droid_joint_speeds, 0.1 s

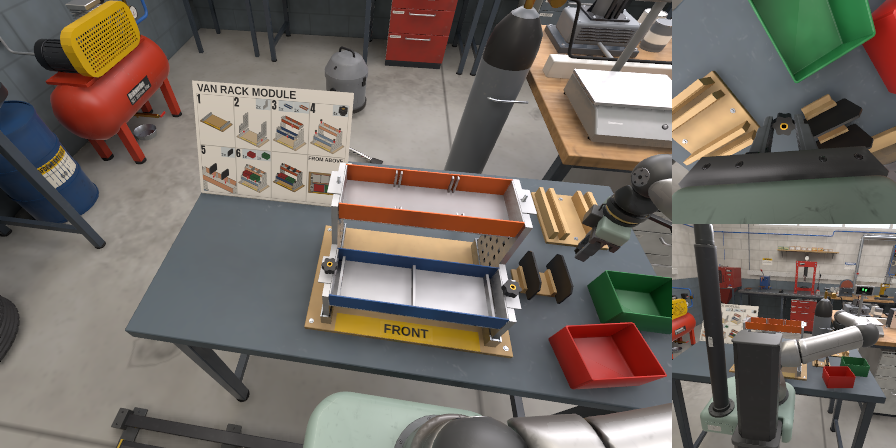R joints 80 75 84 91 -75 84 -54, 500 -334 69, 0 0 -100, -89 45 0, 29. Torso joints 589. Base. Camera 8 160 682, 62 9 -78, 14 -99 0

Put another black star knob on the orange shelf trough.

[-0.01, -0.21, 0.34, 0.20, 0.18, 0.24, -0.22, 1.00, 0.015, 0.000, 0.000, 0.00]
